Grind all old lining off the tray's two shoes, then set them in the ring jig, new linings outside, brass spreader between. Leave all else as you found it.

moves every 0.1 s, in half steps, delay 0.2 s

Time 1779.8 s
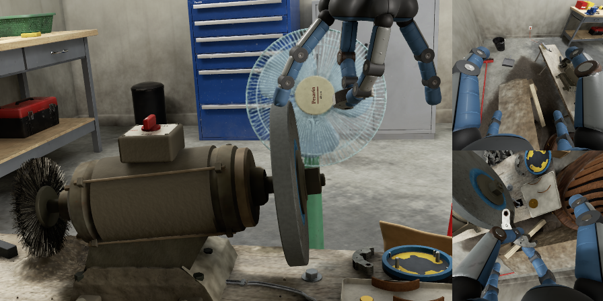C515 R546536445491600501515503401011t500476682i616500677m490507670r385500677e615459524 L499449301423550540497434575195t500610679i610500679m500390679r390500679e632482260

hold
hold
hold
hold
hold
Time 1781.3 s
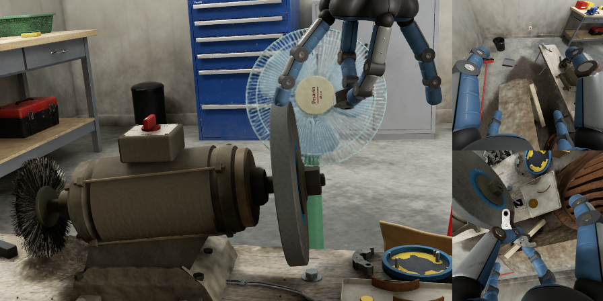C515 R546536445491600501515503401011t500476682i616500677m490507670r385500677e615459524 L499449301423550540497434575195t500610679i610500679m500390679r390500679e632482260

hold
hold
hold
hold
hold
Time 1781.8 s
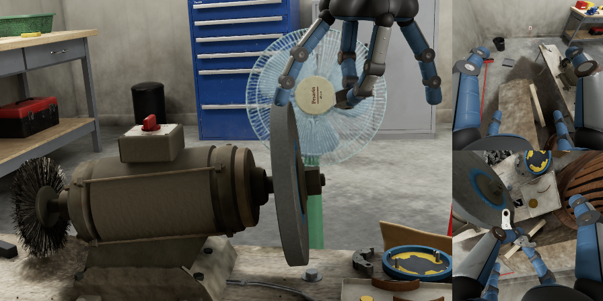C515 R546536445491600501515503401011t500476682i616500677m490507670r385500677e615459524 L499449301423550540497434575195t500610679i610500679m500390679r390500679e632482260

hold
hold
hold
hold
hold
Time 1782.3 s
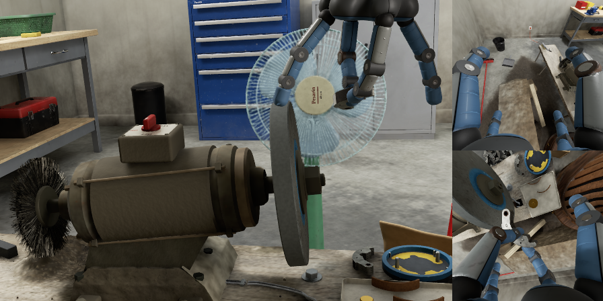C515 R546536445491600501515503401011t500476682i616500677m490507670r385500677e615459524 L499449301423550540497434575195t500610679i610500679m500390679r390500679e632482260

hold
hold
hold
hold
Rt499528484m513484490
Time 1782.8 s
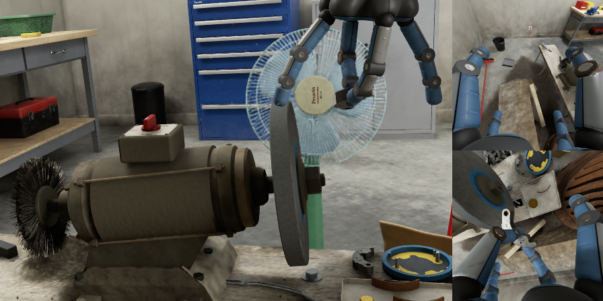C515 R546536445491600501515503401011t500476682i616500677m490507670r385500677e615459524 L499449301423550540497434575195t500610679i610500679m500390679r390500679e632482260

hold
hold
hold
hold
hold
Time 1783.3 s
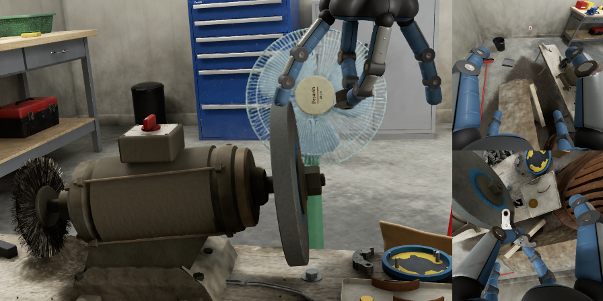C515 R546536445491600501515503401011t500476682i616500677m490507670r385500677e615459524 L499449301423550540497434575195t500610679i610500679m500390679r390500679e632482260

hold
hold
hold
hold
hold
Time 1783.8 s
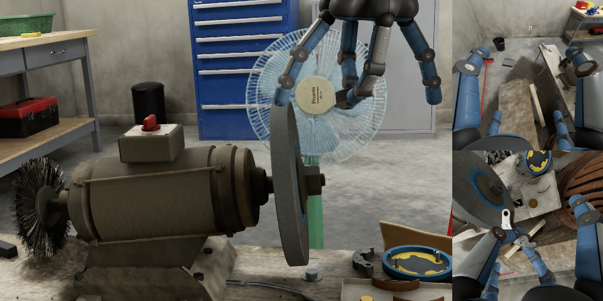C515 R546536445491600501515503401011t500476682i616500677m490507670r385500677e615459524 L499449301423550540497434575195t500610679i610500679m500390679r390500679e632482260

hold
hold
hold
hold
hold
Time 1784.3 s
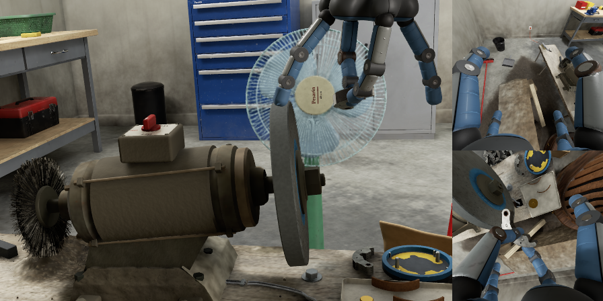C515 R546536445491600501515503401011t500476682i616500677m490507670r385500677e615459524 L499449301423550540497434575195t500610679i610500679m500390679r390500679e632482260

hold
hold
Rt499527484m514483489
hold
Rt499528484
